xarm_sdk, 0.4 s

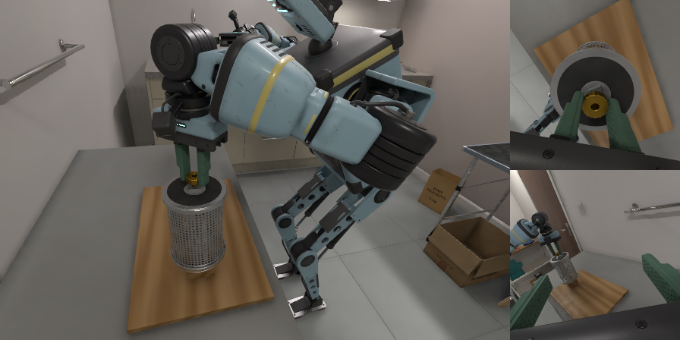R 372 -272 423, 65 76 -7, 75 -65 -9, 110. L 541 351 269, -1 0 -100, 76 -65 0, 28. Base. Camera 570 761 533, -28 -81 -52, -95 29 7
right.set_servo_cartesian([372.4, -271.9, 422.6, -127.7, -83.3, -3.0])
right.set_gripper_position(850)
left.set_servo_cartesian([541.4, 351.0, 269.1, -179.7, 0.4, 49.4])
left.set_gripper_position(220)
base.move(0.0, 0.0, 0.0)

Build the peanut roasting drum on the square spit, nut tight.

right.set_servo_cartesian([372.3, -271.8, 422.5, -127.7, -83.4, -2.9])
left.set_servo_cartesian([541.2, 351.0, 269.2, -180.2, 0.3, -3.1])
left.set_gripper_position(122)
base.move(0.0, -0.1, 0.0)
